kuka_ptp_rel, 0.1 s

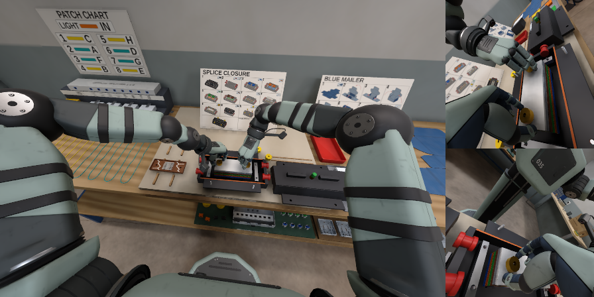R joints 121 4 31 72 3 -78 -131, 482 -53 99, 0 0 -100, -86 52 0, 19, tips 13 17 104, 13 61 105, 6 36 62, -8 34 55. L joints 129 31 48 116 26 0 -55, 480 60 99, 0 0 -100, -65 76 0, 20, tips 13 -17 104, 12 -62 106, 6 -36 62, -8 -34 55. Torso joints 672. Base. Head 6 49. Camera 133 9 582, 65 7 -75, 10 -99 0

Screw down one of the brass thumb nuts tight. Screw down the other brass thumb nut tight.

R: PTP_REL {A1 -0.19, A2 -3.56, A3 -3.23, A4 -2.45, A5 -3.92, A6 -3.60, A7 -4.62}
L: PTP_REL {A1 0.77, A2 -2.65, A3 0.54, A4 1.35, A5 3.92, A6 3.87, A7 10.34}
L: GRIP(19.6)
